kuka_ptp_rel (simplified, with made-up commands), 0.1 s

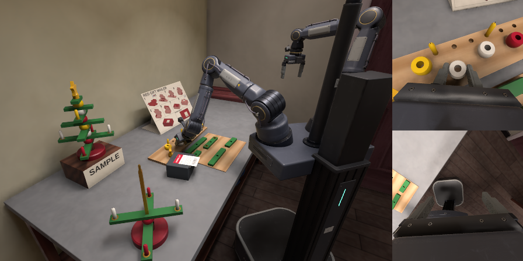R joints -10 11 9 98 -21 79 24, 407 -180 376, 0 0 -100, 0 -100 0, 110. L joints 18 61 -52 111 136 56 35, 405 522 32, 65 21 -73, 31 -95 0, 40. Torso joints 576. Base. Camera -653 719 656, 86 -24 -45, -28 -96 -1

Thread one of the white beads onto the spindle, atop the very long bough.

R: PTP_REL {A1 0.02, A2 -0.01, A3 -0.01, A4 0.08, A5 -0.01, A6 -0.08, A7 0.00}
L: PTP_REL {A1 -1.07, A2 -1.24, A3 -1.27, A4 1.00, A5 -1.15, A6 0.02, A7 0.85}
L: GRIP(0.6)
